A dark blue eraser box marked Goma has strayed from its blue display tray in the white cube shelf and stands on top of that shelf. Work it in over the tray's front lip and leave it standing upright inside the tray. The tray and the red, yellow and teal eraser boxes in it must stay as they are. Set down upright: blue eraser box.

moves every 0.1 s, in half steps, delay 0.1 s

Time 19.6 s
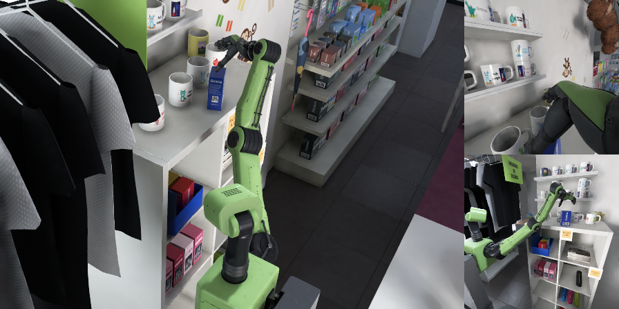C536 R504721673435574520498473596096t515488623i522606624m504606625r487606621e527756605

R491562498498506478500
R494554502497504482500
R497546503495504485500
R499536502497502489500
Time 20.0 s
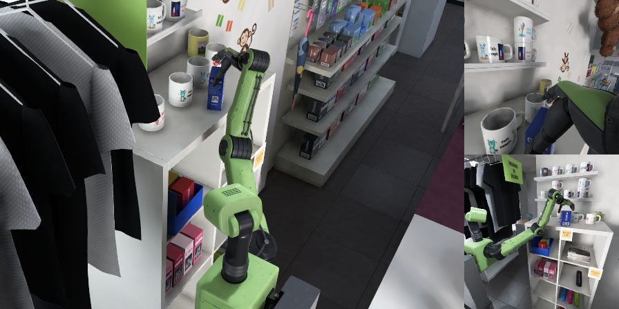C536 R503733673447582521498474597096t515488623i522606624m504606625r487606621e523766609

R499526502496502493500
R498512501
R500504500
R499500498
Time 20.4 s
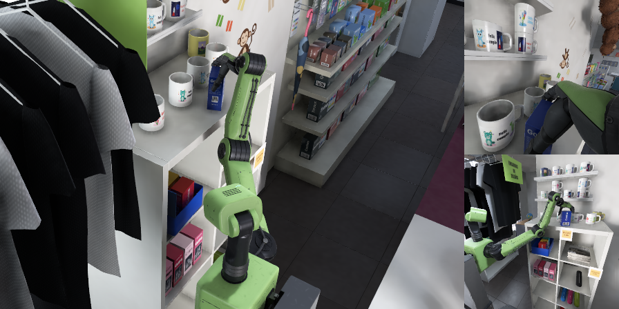C536 R503737674450584520499476597096t515488623i522606624m504606625r487606621e523769610

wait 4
R500498500
hold
hold
hold
R498500501t500507501i499488501m500491500r501491500
Rt500511501i499484501m500488500r501487500
Rt500514501m500488500r500488500
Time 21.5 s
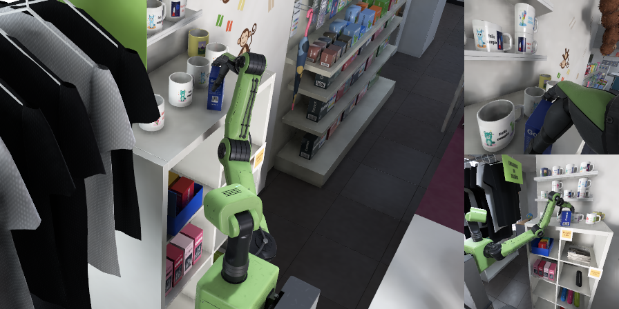C536 R502737674450584520498476597093t515492624i521599625m504602625r487601622e523769610

Rt500512500i500504500m500488500r500488500
Rt500502500i500499500m500500501r500494500
Rt500510501i500488501m500499500
Rt500521501i500478500m500496500r500497500
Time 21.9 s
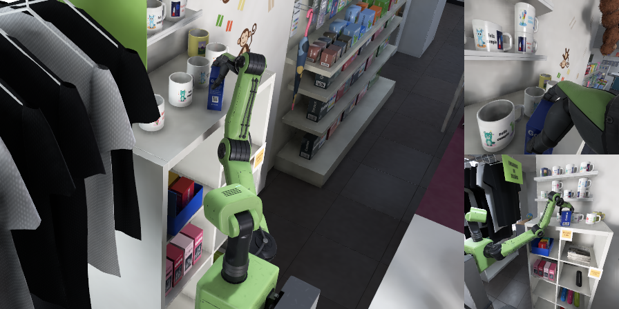C536 R502737674450584520498476597081t516499624i521595625m504593626r488589621e522769610

Rt501531500i500480500m500493499r500496500
R501492498502498499500r500496500
R503482495502496501500t501532498i499478499m500493499r500495500
R505474488503494503500t501531498
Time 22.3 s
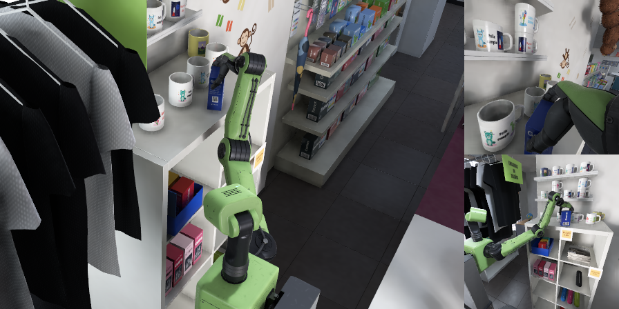C536 R502736674449584520497475597075t515501625i521592625m504590625r488588621e523767610

R506470484503494503500
R504476484502494501500
hold
R499498498500500500500
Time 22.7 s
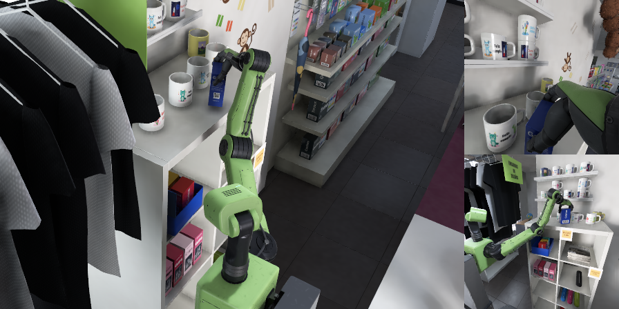C536 R503731671447583519494474596075t515501625i520591625m504589625r487587622e523764608

hold
hold
R502492499504504501500
R504486499509508503500
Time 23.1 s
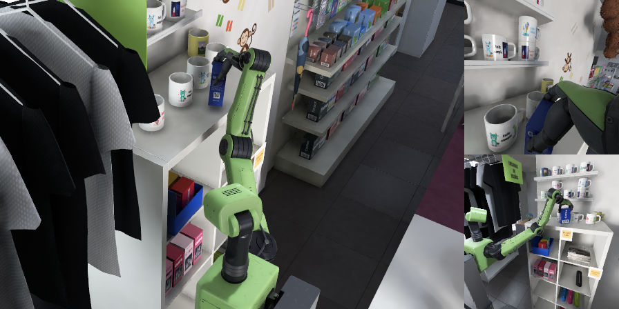C536 R503731671447582519494474596075t515501625i520591625m504589625r487587622e523764608

R506482498514512506500
R506480500517514507500
R506480500519516509500
R508476498524518510500
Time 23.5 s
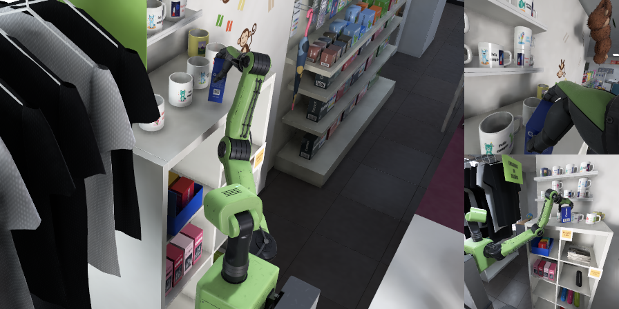C536 R504727672445577533504463593075t515501625i520591625m504589625r487587622e522769610

R509474495526520511500
R507476496529520512500
R505478494529518514500
R504480493531518514500
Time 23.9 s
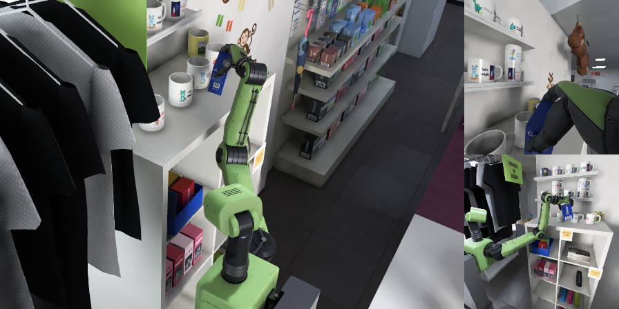C536 R506722672445563555521446582075t515501625i520591625m504589625r487587622e521778613

R502482491531516514500
R499484490532514516500
R497486490532512516500
R493490490534510515500
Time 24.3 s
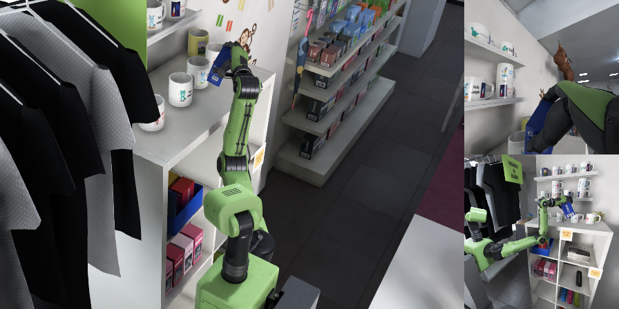C536 R507718671447541574536433564075t515501625i520591625m504589625r487587621e524790616

R488494487536506514500
R485498486535502512500
R481502485535498512500
R481504485534492511500
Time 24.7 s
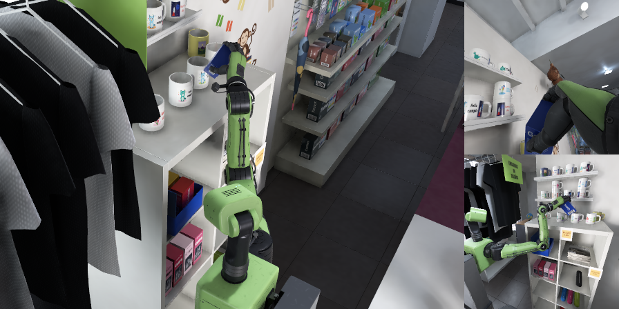C536 R505716669447516583546423544075t515501625i520591625m504589625r487587621e534803618

R480506483536488508500
R480504481535482504500
R479504479532478501500
R480502477528474496500
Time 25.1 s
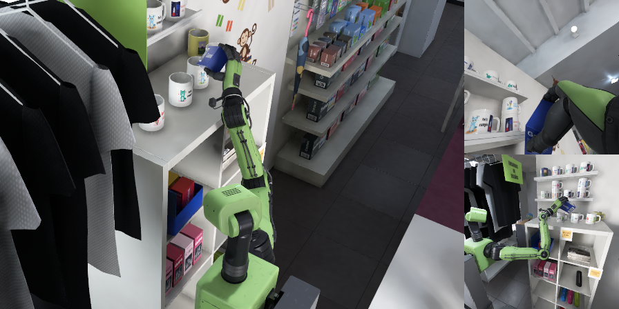C536 R500716665438492578547416528075t515501625i520591625m504589625r487587621e552809617

R481502472523470493500
R483498472519468488500
R483492472514466485500
R483488470511466482500t500531498m501495500
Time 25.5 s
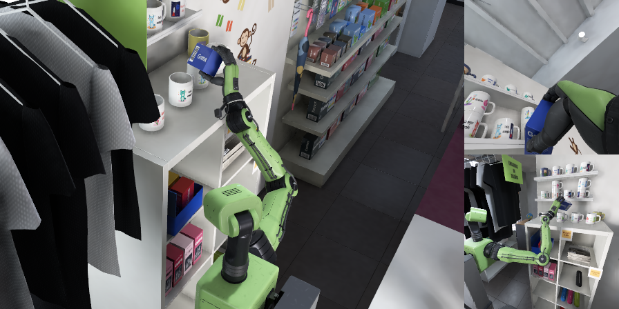C536 R496716659422484561536409522075t516501625i520591625m504589625r487586621e574800611

R480486468508468479500
R480486466506470477500
R481486464502470479500
R485486463499470477500
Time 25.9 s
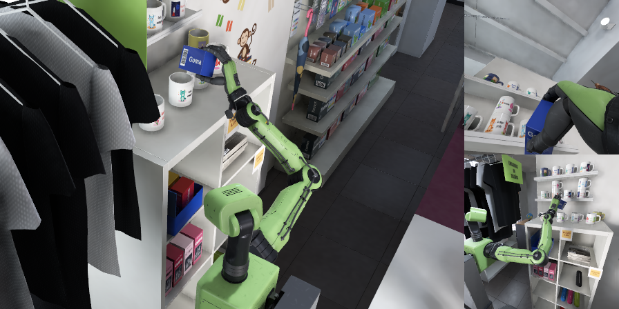C536 R491714652409494540516404523075t515500625i520591625m504589625r487587621e585784604

R486488460499470475500
R489490457498472473500
R491492455496474472500
R493494454496474472500
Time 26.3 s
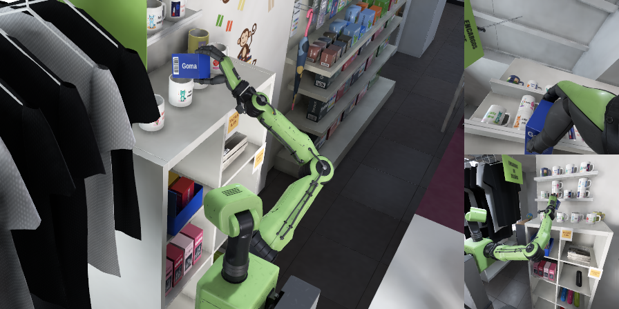C536 R488712642403513520493404526075t515500625i520591625m504589625r487587621e589769596

R496496451494474473500
R500498450494476473500
R503504447493478471500
R504506444493478471500
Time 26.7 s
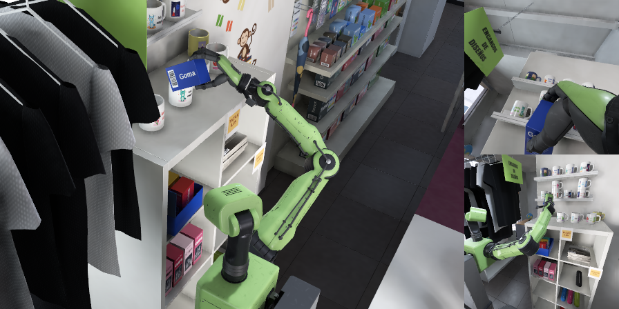C536 R488713631406533501468409526075t515500625i520591625m504589625r487587621e590758589

R508508443491478469500
R510510443491480469500
R514514442491480469500
R517518439493482469500
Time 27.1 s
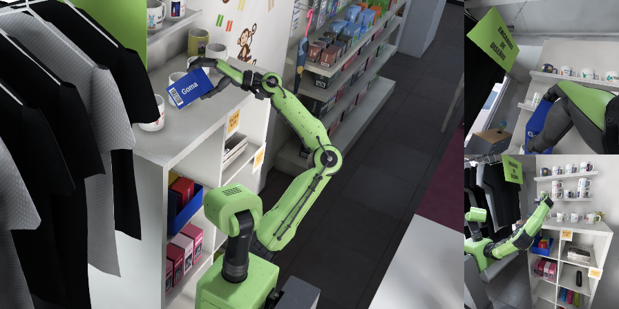C536 R490716619417553484445421525075t515500625i520591625m504589625r487587622e589750583

R521520437493482469500
R523522437490482467500
R524522441491482469500
R523524445493484471500
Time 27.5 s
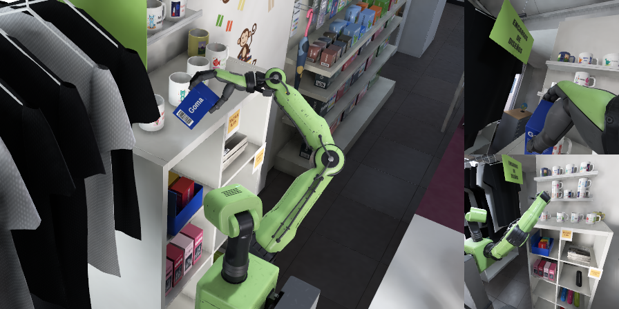C536 R496721605434569471425438521075t515500625i520591625m504589625r487587622e589746577

R521522452494486475500
R519518459494488479500
R517516468495490483500
R514512477498494486500t502530498m499495500
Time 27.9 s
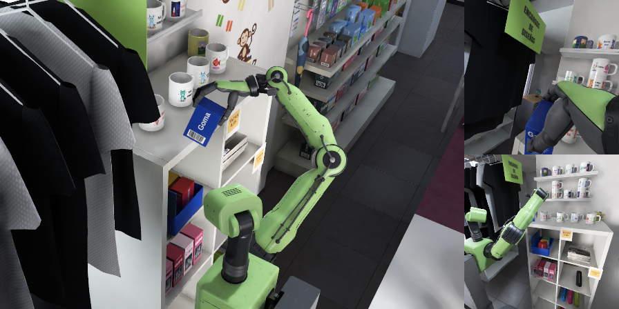C536 R501725595450578462413453515075t515501625i520591625m504589625r487587622e590743575

R509508487
R503502495499500498500
hold
hold
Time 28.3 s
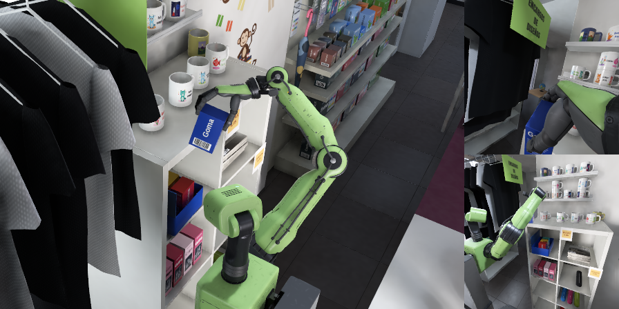C536 R502727593455580461411457515075t515500625i520591625m503589625r487586622e590743574

hold
R499504498
R499512498e501510502
R500522500e500522500
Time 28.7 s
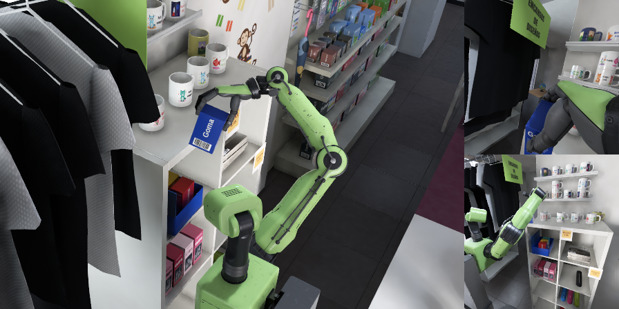C536 R502728593455580460411457514075t515500625i520591625m503589625r487586622e590744574

R500532500e500532500
R500538500e500538500
R500546500e501544502
R502554499e499548504
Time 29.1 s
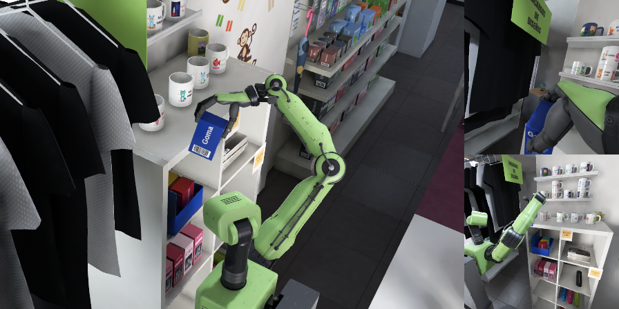C536 R502736593455580460411457514075t515500625i520591625m503589625r487586622e590752574

R502556499e499548504
R502552499e501546502
R502550499e501546502
R501548498e500544500
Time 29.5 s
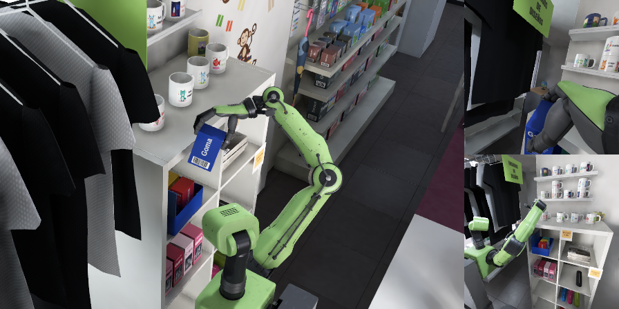C536 R502747593456580459411457513075t515500625i520591625m503589625r487586622e590763575

R501550498e500546500
R502550499e500546500
R502550499e501546502
R502548499e500544500
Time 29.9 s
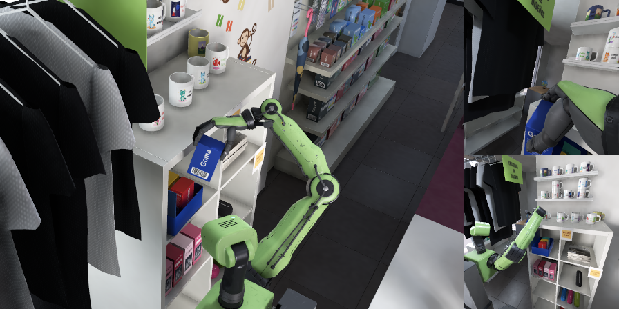C536 R502757593456580459410457513075t515500625i520591625m503589625r487586622e590773575

R504548499e500544500
R504548499e500544500
R502548499e500544500
R502548499e500544500
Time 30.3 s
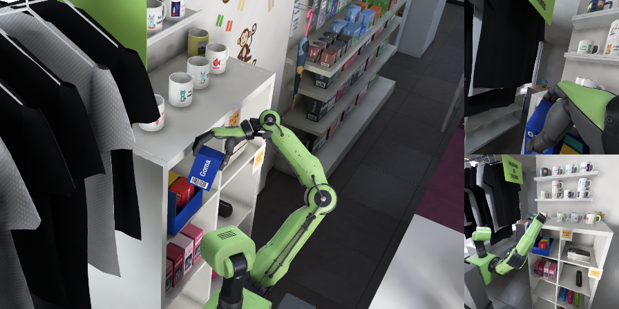C536 R502767593456580459411457513075t515500625i520591625m503589625r487586622e590783575

R502548499e500544500
R502548499e500546500
R502550499t500530498m501495500e500546500
R502550499e500546500
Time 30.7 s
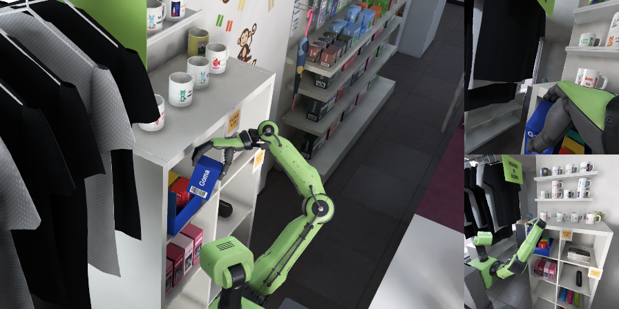C536 R502777593456580459411457513075t515500625i520591625m503589625r487587622e590793575

R502550499e500546500
R501548498e500544500
R501548498e500544500
R502546499e500544500
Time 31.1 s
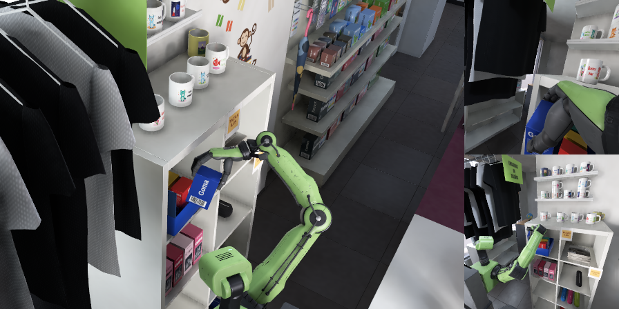C536 R502787593456580459411457513075t515500624i520591625m504589625r487587622e590803574

R502540499e499542498
R502532499e500536494
R501522498e499526498
R499512498e500514500
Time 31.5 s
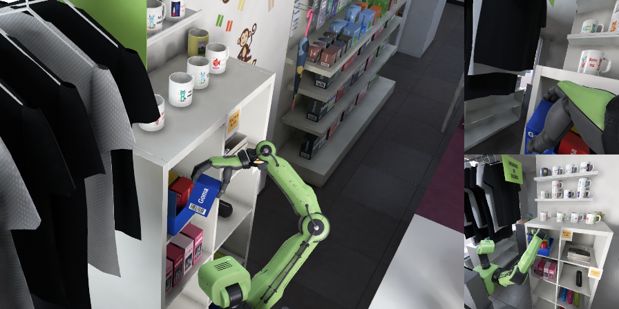C536 R502794593455580460411457514075t515500624i520591625m504589625r487587622e590810574

hold
hold
hold
hold
R490500507501502502500
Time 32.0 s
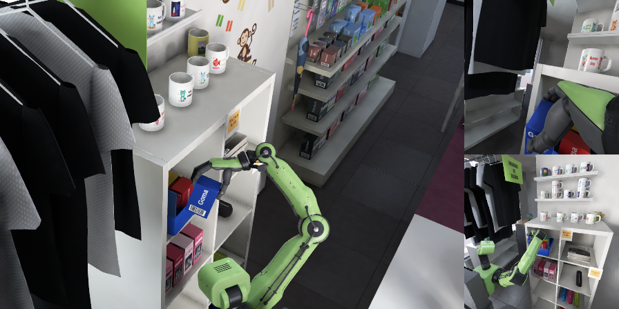C536 R502794593455580460411457514075t515500624i520591625m504589625r487587622e590811574

R477500513501506504500
R466500519502508506500t502530498m500495500
R460500518502510508500
R454502520503512511500
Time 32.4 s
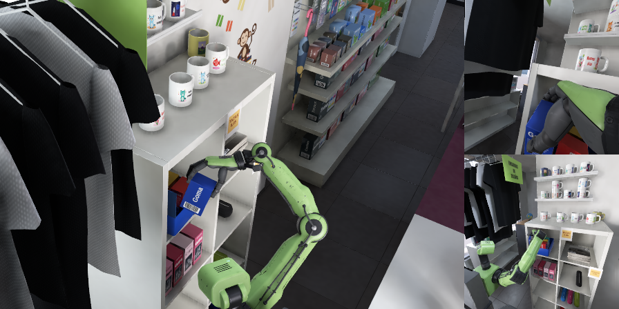C536 R497794596451579463413454518075t515500624i520591625m504589625r487587622e589810574

R448502520504514513500
R444506521502514514500
R444512521502514512500
R448522522499512504500
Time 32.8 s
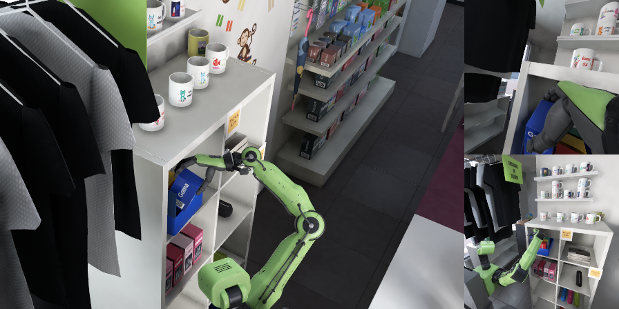C536 R485796600440574470420446525075t515500624i520591625m504589626r487586622e587809575

R452532521497510497500
R455538518495508489500
R458540515495506483500
R464540513494506479500
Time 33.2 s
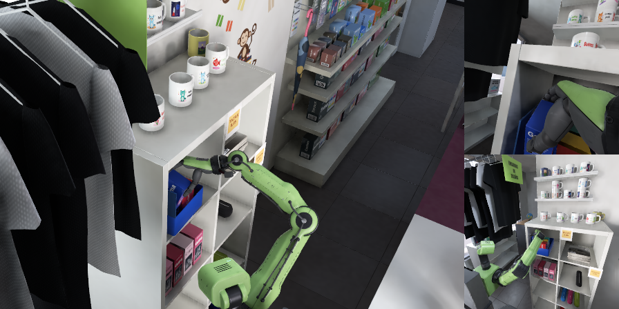C536 R475804605443577471418452532075t515500624i520591625m504589626r487586622e580805577

R468542512492504480500
R472544512492502481500
R478546511492500481500
R482542510493500483500
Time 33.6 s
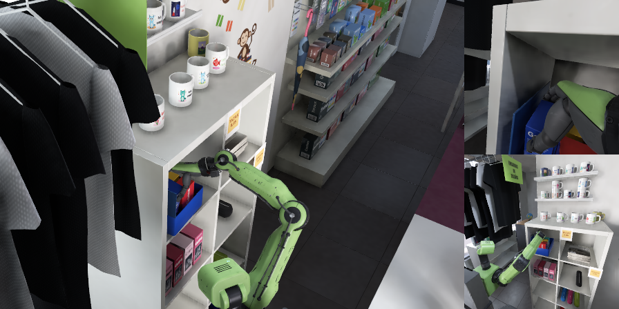C536 R469814607455583467413467536075t515500624i520591625m504589626r487586622e571802578

R485538507493500485500
R489532503494500487500
R490528503495500491500
R494520502498500492500
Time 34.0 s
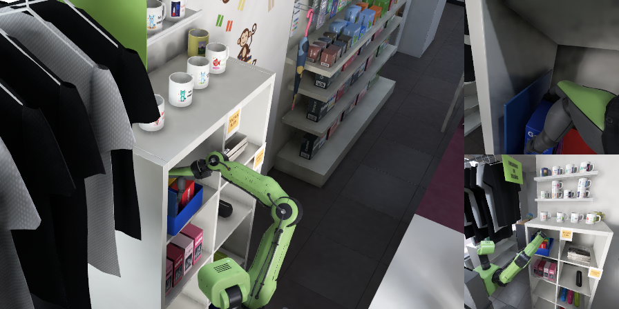C536 R467821608463585463410476537075t515500624i520591625m504589626r487586622e567801580

R496516501498498494500
hold
hold
hold
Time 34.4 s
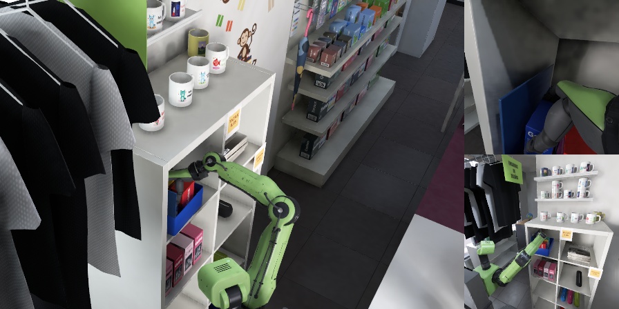C536 R466823609465586462409479536075t515500624i520591625m504589626r487586622e565801580

R499500498t501515500i500490500m500498500r500498500
Rt500501500i500499500m500499500r500499500
Rt500499500i500502500m500502500r500502500
Rt500498500i500503500m500503500r500503500
Rt500498500i500504500m500505500r500505500
Rt500494500i500508500m500510500r500511500
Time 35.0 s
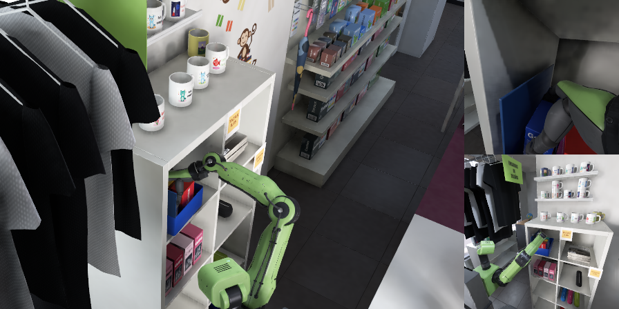C536 R466823608465586462409479536081t515497624i520594625m504591626r487589622e565801580

Rt500491499i500511499m500513500r500515500
Rt500494500i500508500
R500500500r500507500
hold
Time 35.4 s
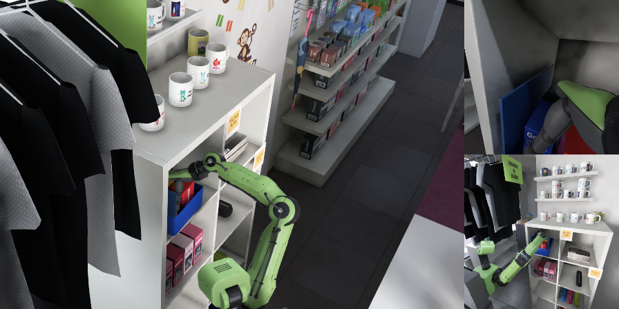C536 R466823608465586462409479536096t515488623i521605624m504604626r487604622e565801580

Rt500501500
hold
R502494499
R504482501501502502500
